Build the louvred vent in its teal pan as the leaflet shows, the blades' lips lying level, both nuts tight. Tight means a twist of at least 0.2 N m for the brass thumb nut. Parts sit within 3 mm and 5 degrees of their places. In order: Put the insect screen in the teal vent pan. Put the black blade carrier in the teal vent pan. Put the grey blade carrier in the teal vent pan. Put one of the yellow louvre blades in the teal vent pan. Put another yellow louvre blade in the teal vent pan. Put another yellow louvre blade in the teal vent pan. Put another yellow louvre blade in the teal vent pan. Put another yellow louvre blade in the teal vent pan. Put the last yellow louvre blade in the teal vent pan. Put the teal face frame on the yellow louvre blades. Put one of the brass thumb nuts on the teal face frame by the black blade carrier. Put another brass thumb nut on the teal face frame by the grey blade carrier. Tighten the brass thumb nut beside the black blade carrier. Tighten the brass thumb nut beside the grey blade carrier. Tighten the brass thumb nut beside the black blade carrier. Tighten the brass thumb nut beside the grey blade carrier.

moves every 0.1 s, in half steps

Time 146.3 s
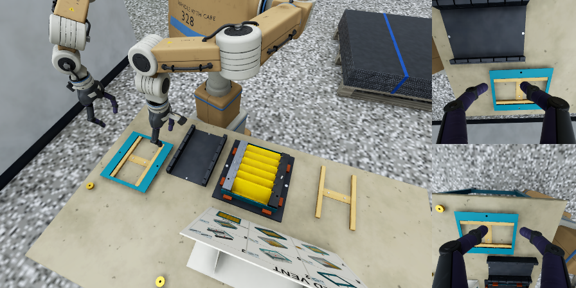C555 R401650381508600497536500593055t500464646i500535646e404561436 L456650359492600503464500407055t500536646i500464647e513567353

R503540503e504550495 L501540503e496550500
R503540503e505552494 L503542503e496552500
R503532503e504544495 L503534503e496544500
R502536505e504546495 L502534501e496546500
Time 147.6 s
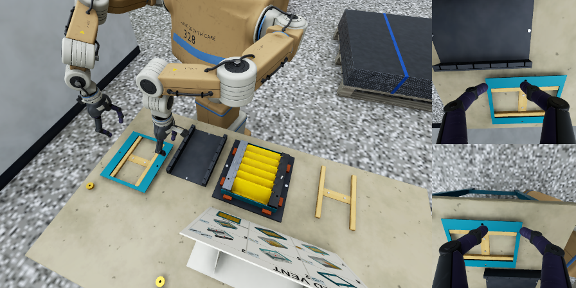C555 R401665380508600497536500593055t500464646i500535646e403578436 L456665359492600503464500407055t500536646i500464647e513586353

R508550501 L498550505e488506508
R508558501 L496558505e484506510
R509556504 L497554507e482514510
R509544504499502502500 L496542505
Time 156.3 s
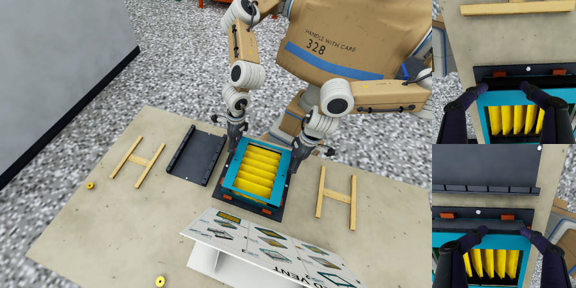C555 R518669362507600497537501593055t500464646i500536647e519581417 L567669343494600502464499407055t500536647i500464647e622583339

R524508495 L486508511
R522506495 Li500501499
Lt500500499
hold
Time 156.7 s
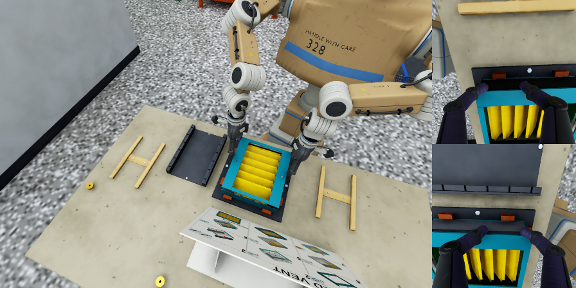C555 R518670362506600497538501593055t500464646i500536646e519581417 L567671343494600501464499407055t500536647i500465646e622585339

hold
hold
R522506495495496496500i500501501 L484498510
R522512495 L483502512498500504500i500500501
R523516497495498496500 L483504512
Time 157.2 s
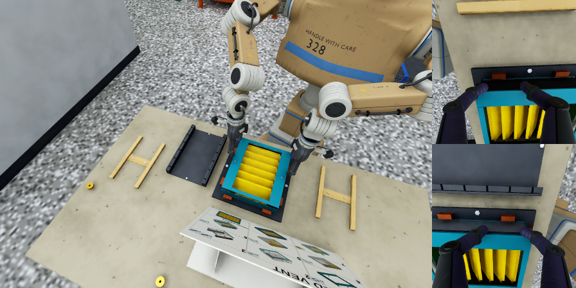C555 R518672362507600496537501593055t500464646i500535646e519582417 L567672343494600501464499407055t500536646i500464646e621585340

R524510495495498496500t500501500 L485504513
hold
R524500495
hold
hold
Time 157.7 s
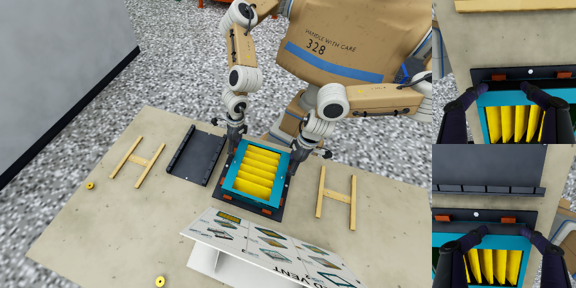C555 R518673362508600495537502593055t500464646i500536647e517583418 L567673343494600500464498407055t500536646i500465647e621586340

R520500496 L489494510
R516500498 L492494507
R511498500 L498492505e499488502
R507492503 L500486504499500502500e499480502
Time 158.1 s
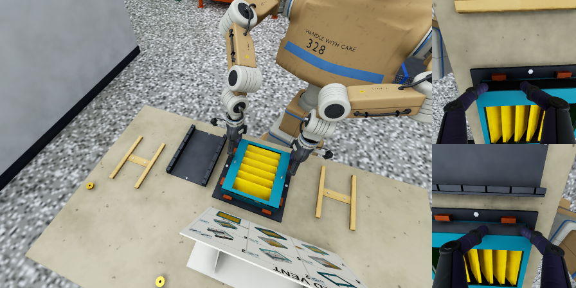C555 R518673362509599495537502593055t500464646i500536647e517583418 L567673343494600501464498407055t500536646i500465647e622585339

R503472503 L505466502
R498454510t500499500 L510450502t500495500i500505500
R491438529 L512440499i500505500e512458497
R485446557 L512454499t500495500i500505500e505460504
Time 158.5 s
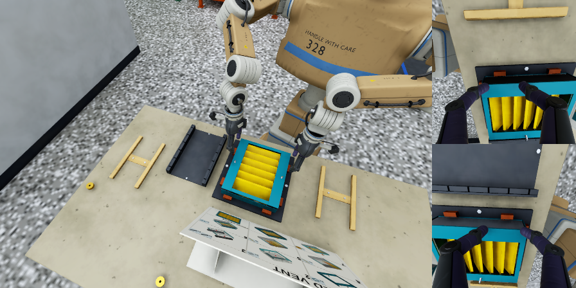C555 R517665364509599494536502593056t500464646i500536647e514578422 L568664343493600500464498407048t500533646i500468647e624578338

R477458584i500499500 L506472501t500495500i500505500e502472505
R476472606 Lt500494499i500510498e498492504
R477480615 Lt500481494i500528490
R477480615 Lt500495499i500508498
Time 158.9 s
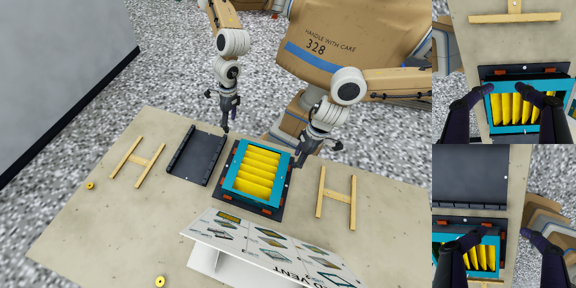C555 R512659384509599493536503593056t500464646i500536647e498571440 L568661343493600500464498407027t500523644i500480644e625574339

R477480615 Lt500504502i500493502
R478478611
R481480605
R483482596
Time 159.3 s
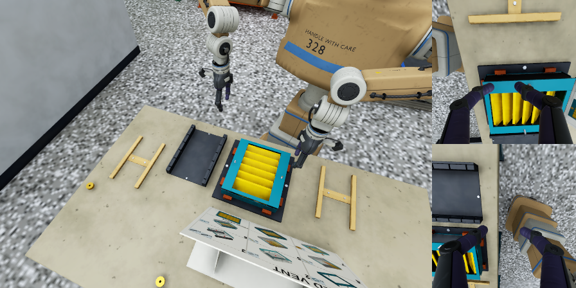C555 R507655407509599493536503593056t500464646i500536647e490570463 L568661343493600500464498407036t500527646i500474646e625574339

R488486571e491494564
R493490550
R497494525
hold
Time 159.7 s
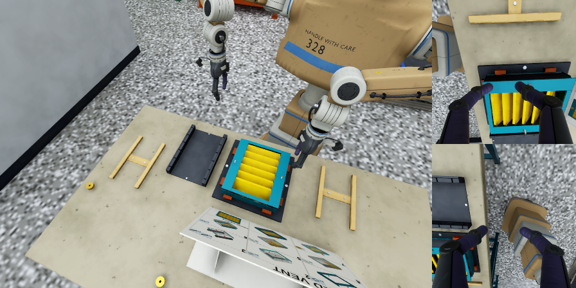C555 R504653419509599493536503593056t500464646i500536647e488569474 L569661343493600500464498407037t500527646i500473646e625574339

hold
R504498502
hold
hold
R504496500 L504498500
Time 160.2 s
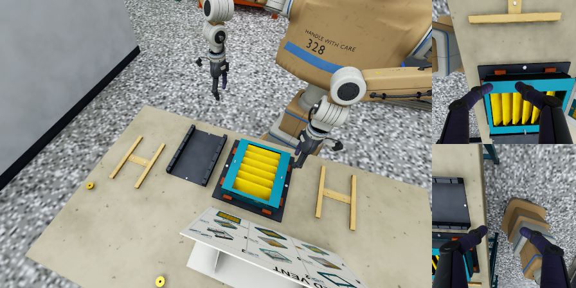C555 R504653419509599494536502593056t500464646i500536647e488569474 L568661343493600500464498407037t500527646i500473646e625574339

R506496496 L507498499
hold
hold
hold
hold
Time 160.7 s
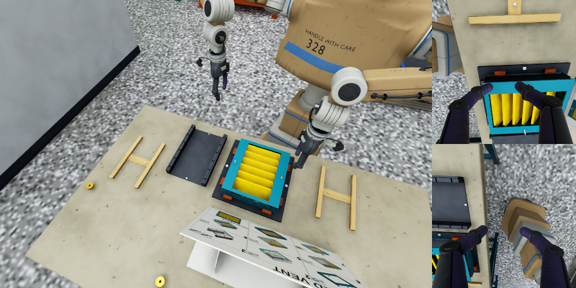C555 R505653418509599494536502593056t500464646i500536647e488569473 L569661342493600500464498407037t500527646i500473646e625574338

B502499498
B505498493
B510496488
B515493482
